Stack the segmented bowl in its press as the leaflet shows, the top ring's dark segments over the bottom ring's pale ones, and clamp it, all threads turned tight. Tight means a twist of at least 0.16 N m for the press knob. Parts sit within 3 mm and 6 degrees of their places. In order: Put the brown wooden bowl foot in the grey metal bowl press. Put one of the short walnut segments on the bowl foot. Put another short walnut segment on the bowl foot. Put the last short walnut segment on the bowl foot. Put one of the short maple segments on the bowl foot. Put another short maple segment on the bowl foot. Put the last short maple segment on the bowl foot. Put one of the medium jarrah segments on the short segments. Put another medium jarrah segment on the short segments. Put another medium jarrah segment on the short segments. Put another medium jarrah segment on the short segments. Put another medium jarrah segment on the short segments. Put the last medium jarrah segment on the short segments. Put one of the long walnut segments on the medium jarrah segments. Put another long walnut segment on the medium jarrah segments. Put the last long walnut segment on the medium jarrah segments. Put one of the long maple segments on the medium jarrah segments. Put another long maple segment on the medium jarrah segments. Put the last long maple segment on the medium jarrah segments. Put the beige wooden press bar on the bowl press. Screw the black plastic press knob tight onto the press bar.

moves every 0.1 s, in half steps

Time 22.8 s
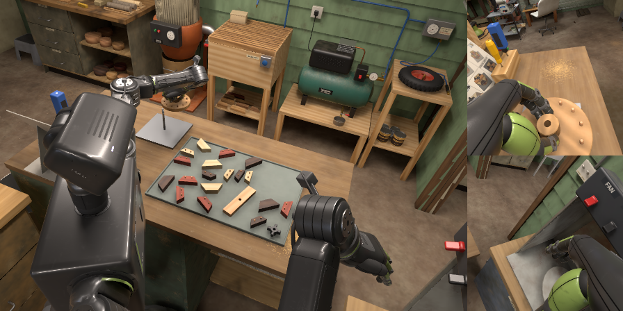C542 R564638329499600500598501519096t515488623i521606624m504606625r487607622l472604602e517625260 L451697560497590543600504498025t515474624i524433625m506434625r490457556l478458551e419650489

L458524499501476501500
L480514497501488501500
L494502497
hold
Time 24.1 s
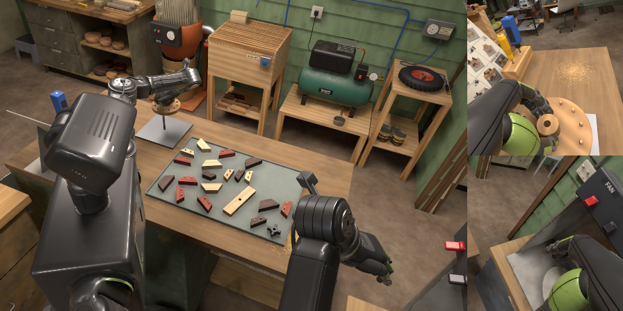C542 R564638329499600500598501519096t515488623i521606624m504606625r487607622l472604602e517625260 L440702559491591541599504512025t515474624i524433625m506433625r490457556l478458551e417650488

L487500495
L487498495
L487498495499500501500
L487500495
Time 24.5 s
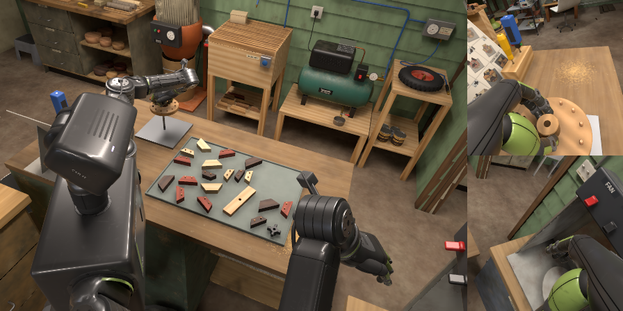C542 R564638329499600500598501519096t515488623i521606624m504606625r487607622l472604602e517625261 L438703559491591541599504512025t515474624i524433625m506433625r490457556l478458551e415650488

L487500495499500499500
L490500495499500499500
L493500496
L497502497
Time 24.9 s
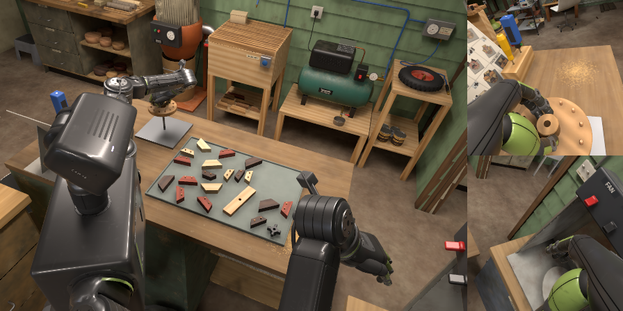C542 R564638329499600500598501519096t515488623i521606624m504606625r487607622l472604602e517625261 L435704558491591540599504512025t515474624i524433625m506433625r490457556l478458551e414650487

L497502497
L497504497
L497504497
L497504497
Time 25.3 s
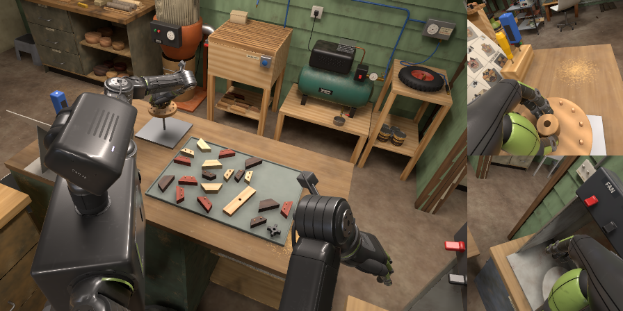C542 R564638329499600500598501519096t515488623i521606624m504606625r487607622l472604602e517625260 L435706558491591540599504512025t515474624i524433625m506433625r490457556l478458551e414650487

L497506497
L497504497
L499500499
hold
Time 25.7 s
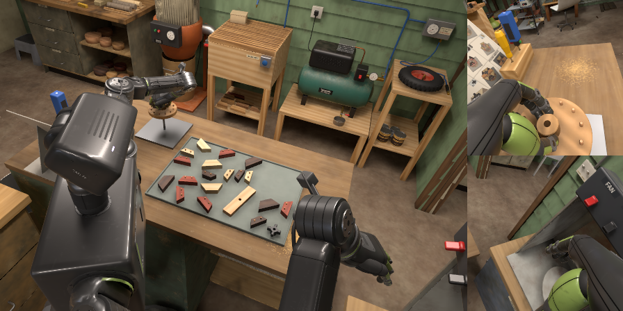C542 R564638329499600500598501519096t515488623i521606624m504606625r487607622l472604602e517625261 L435707558491591540599504512025t515474624i524433625m506433625r490457556l478458551e415650488

hold
L497508497
L497522497
L497532497
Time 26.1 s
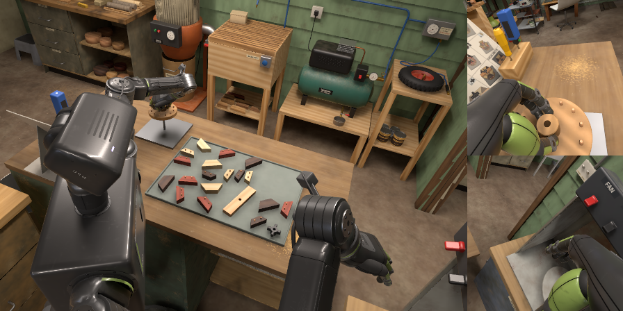C542 R564638329499600500598501519096t515488623i521606624m504606625r487607622l472604602e517625261 L435710559491591540599504512025t515474624i524434625m506433625r490457556l478458551e415650488

L497538497
L497542497
L497544497
L497544497501500501500
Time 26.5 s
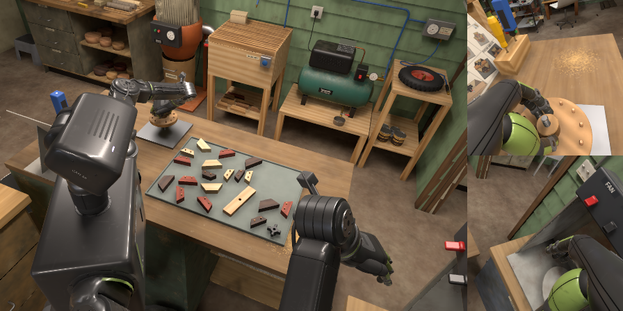C542 R564638329499600500598501519096t515488623i521606624m504606625r487607622l472604602e517625261 L435720559491591540599504512025t514474624i524434625m506433625r490457556l478458551e418651488

L497544497
L497540497
L497536497
L497530497
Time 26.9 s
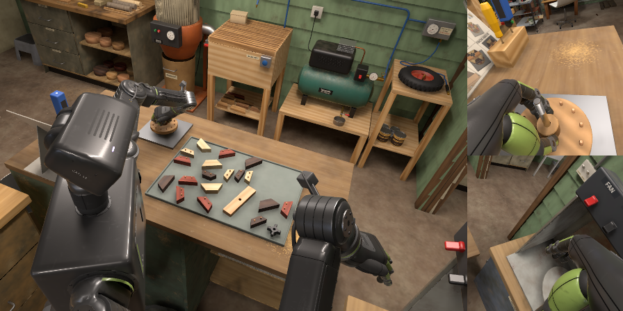C542 R564638329499600500598501519096t515488623i521606624m504606625r487607622l472604602e517625261 L435730558490591540599505512025t514474624i524434625m506433625r490457556l478458551e423653489

L497522497
L497510497
Lt502482495m500510496
hold
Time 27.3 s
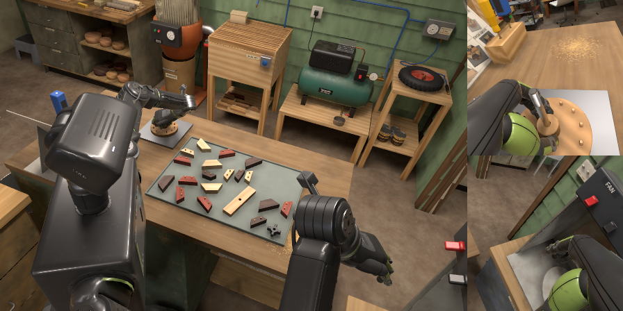C542 R564638329499600500598501519096t515488623i521606624m504606625r487607622l472604602e517625260 L435733558491591540599505512025t514474624i524434625m506433625r490457556l478458551e425654489

hold
L497498497
L497498497500498500500
L499500496
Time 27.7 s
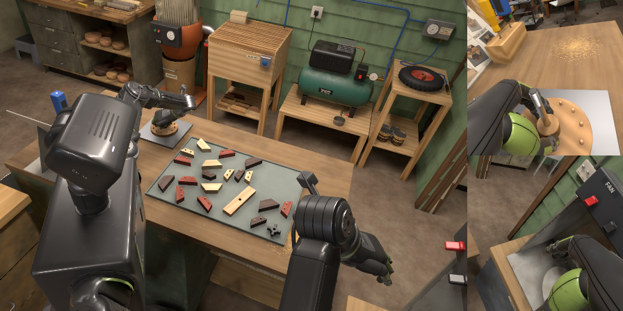C542 R564638329499600500598501519096t515488623i521606624m504606625r487607622l472604602e517625260 L435733558490591540599505513025t515474624i524434625m506434625r490457556l478458551e425655489

L499502499t501486497i499506499m500507498
L499500499t500495499i500502499m500502499
Lt500501500i500499500m500499500
Lt500502500i500498500m500498500
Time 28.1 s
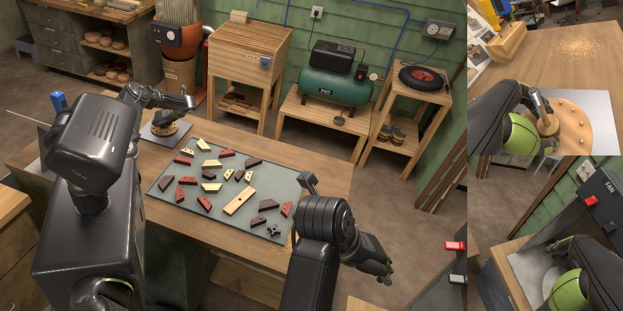C542 R564638329499600500598501519096t515488623i521606624m504606625r487607622l472604602e517625261 L435734558490591540599505513028t515476624i524433625m506432625r490457556l478458551e425655489

hold
Li500499500
Lt500505500i500495500m500493500r500500501l500500501
Lt500506500i500494500m500492500r500502504l501502503
Lt500504500m500492500r500501503l501503504
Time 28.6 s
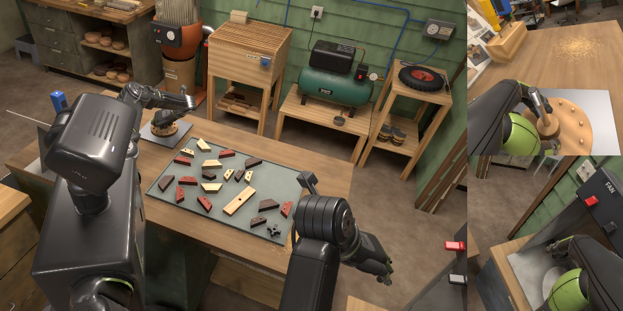C542 R564638329499600500598501519096t515488623i521606624m504606625r487607622l472604602e517625261 L435734558490591540599505513038t515480624i524428625m506427625r490458557l478459552e425655489

Lm500498500r500502506l500501504
Ll500500503
L500496497r500500504l500500503
L500490497m500501500r500500502
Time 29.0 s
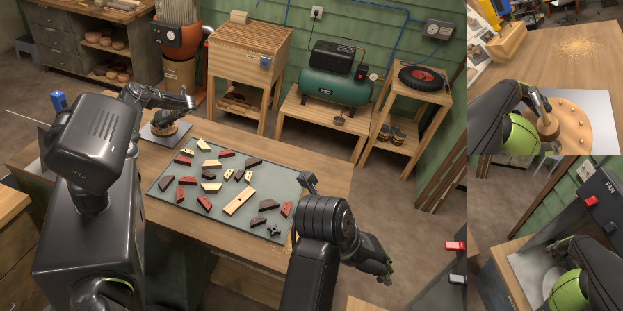C542 R564638329499600500598501519096t515488623i521606624m504606625r487607622l472604602e517625261 L435734558490591540599505513041t515482624i524426625m506424625r490460563l478460557e426655489

L500472497r500500502
L497450497r500500502l501500501
L497426497
L497408497
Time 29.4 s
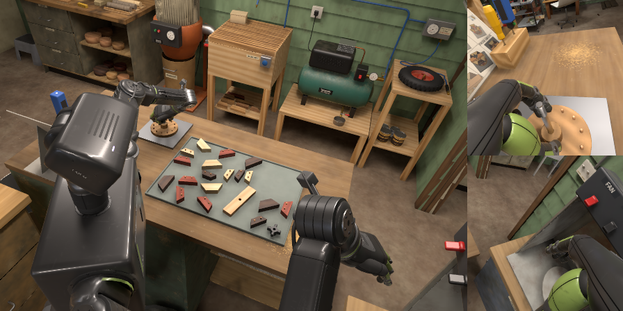C542 R564638329499600500598501519096t515488623i521606624m504606625r487607622l472604602e517625261 L436726558490591540599505513041t515482624i524426625m506425625r490460566l478460559e421652489

L497400497l500501501
L499404499
L499438499
hold
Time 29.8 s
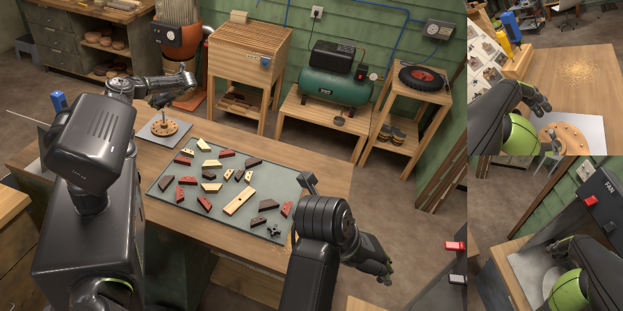C542 R564638329499600500598501519096t515488623i521606624m504606625r487607622l472604602e517625261 L435706558490591540599505513041t515482624i524426625m506425625r490460566l478461560e415649488

hold
hold
Li500499500
Lt499503501i499495502m500504498
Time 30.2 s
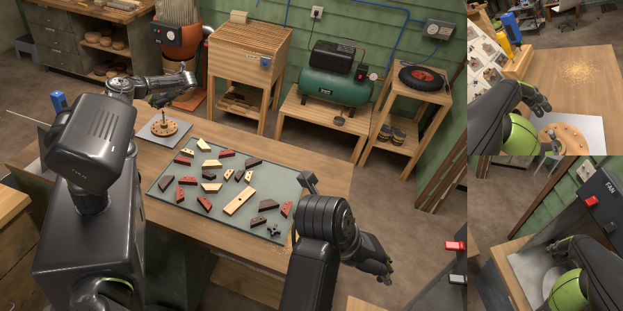C542 R564638329499600500598501519096t515488623i521606624m504606625r487607622l472604602e517625261 L435706558490591540599505513042t515482624i524425625m506425625r490460566l478461560e415649488

Lt500512501i497485502m499519487
Lt500522500i495477500m499527471
Lt500525498i494476497m500524457
Lt500518497i494485496m501512469
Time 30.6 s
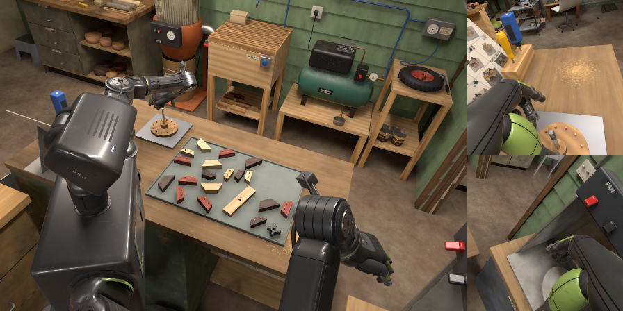C542 R564638329499600500598501519096t515488623i521606624m504606625r487607622l472604602e517625261 L435706558490591540599505513065t515507624i518397625m505456585r490460566l478461560e415649488

Lt500509498m501503486
Lm501501494
Li500497499m500500495
hold
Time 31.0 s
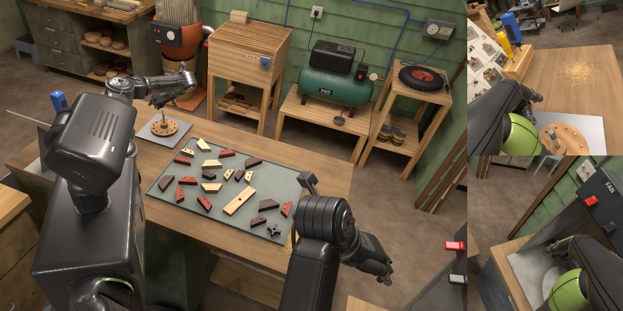C542 R564638329499600500598501519096t515488623i521606624m504606625r487607622l472604602e517625261 L435706558490591540599505513070t515512623i515397625m506457575r490460566l478461560e415649488

L503494497501504499500t500495501i500506500
L523484503500518500500t500489501i500512501
L546474508499536499500t500485501i500513500
L575478509499552499500t500487500i500512500
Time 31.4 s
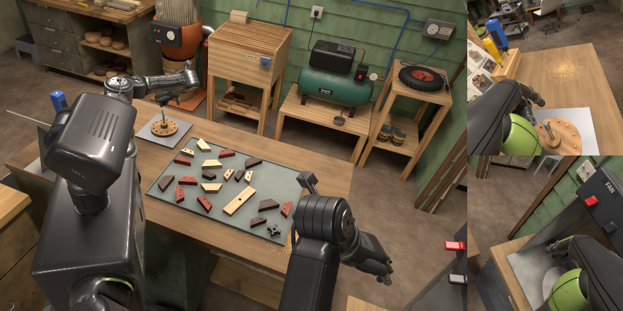C542 R564638329499600500598501519096t515488623i521606624m504606625r487607622l472604602e517625261 L443703560498591540600504495050t515499624i515410625m506457574r490460566l478461560e414649487

L596484506499566499500t500488500i500512500
L616492498497574500500t500487500i500513500
L623494491497576500500t500488500i500512500
L626498480497576500500t500489500i500505500
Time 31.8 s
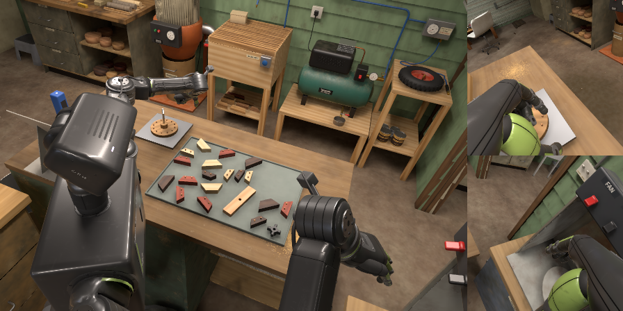C542 R564638329499600500598501519096t515488623i521606624m504606625r487607622l472604602e517625261 L469702559519593533582504443027t515484624i515426625m506457574r490460566l478461560e416649488

L624498468497574500500t500491500i500505500
L623500455499572501500t500500499i500504500
L620502447499570501500t501495499i501512498m500500498r500500498l501499498
L616504437497570500500t500499500i500502500m500499500r500501500l501500500
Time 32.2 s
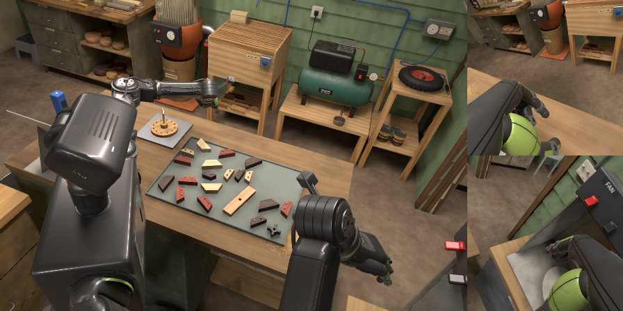C542 R564638329499600500598501519096t515488623i521606624m504606625r487607622l472604602e517625261 L494703550530593519547503412019t515479624i516432625m506457573r490460566l479461559e420650489

L609504432497568500500t501491499i501506499m500500499r500500499l500500499
L605504422499568501500t500500501i500498500m500500501r500500501l500500501
L601504415499568501500i499496501m500500501
L593504409499568501500
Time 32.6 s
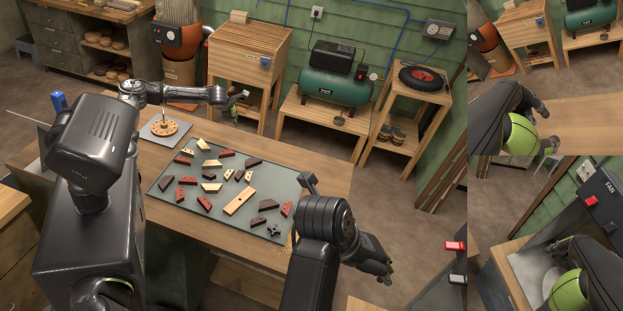C542 R564638329499600500598501519096t515488623i521606624m504606625r487607622l472604602e517625261 L520705531533594499491502400017t515476625i516431625m506457574r490460566l479461559e425652489

Re501502501 L589506402499568501500e532502502
L581508396500566503500
L575506390501568501500
L564512384500570503500
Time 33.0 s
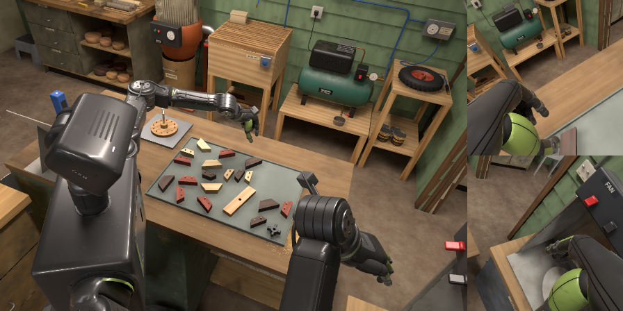C542 R564638329499600500598501519096t515488623i521606624m504606625r487607622l472604602e517625261 L537707508526595483443501418018t515477625i515429626m506457574r490460566l479461560e432652490

L559510381500572503500
L550510376500574503500
L542514372501576501500e547502497
L531516369501580501500
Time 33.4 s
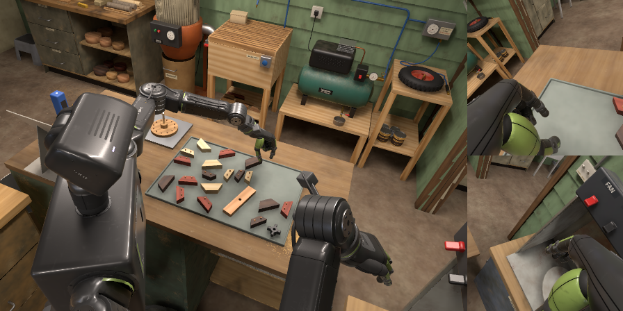C542 R564638329499600500598501519096t515488623i521606624m504606625r487607622l472604602e517625261 L547710484513596474411500455018t515477625i515429626m506457574r490460566l479461560e442654489

L521514373503580503500
L509518376503580503500
L499520383503580503500
L492522392504582502500
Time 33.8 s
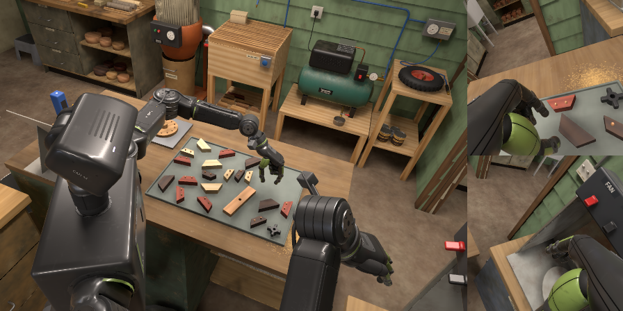C542 R564638329499600500598501519096t515488623i521606624m504606625r487607622l472604602e517625261 L548715455493596474402498520018t515477625i515429626m506457574r490460566l479461560e453657487

L484526399503582500500
L477530412503580500500
L474532423503578500500e556520475
L476534440503570500500
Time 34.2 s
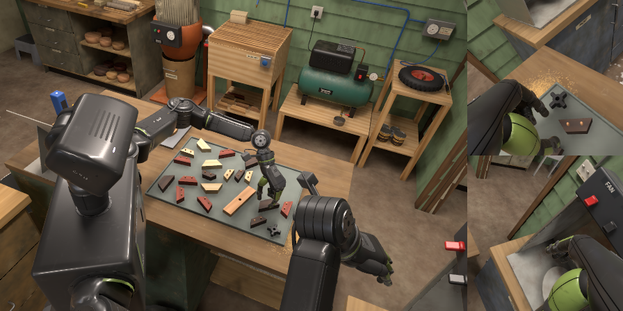C542 R564638329499600500598501519096t515488623i521606624m504606625r487607622l472604602e517625261 L544722437480597485430497571018t515477625i515429626m506457574r490460566l479461560e465662483

L480536456501560499500
L484538471501544499500
L488538481501530499500
L492524491
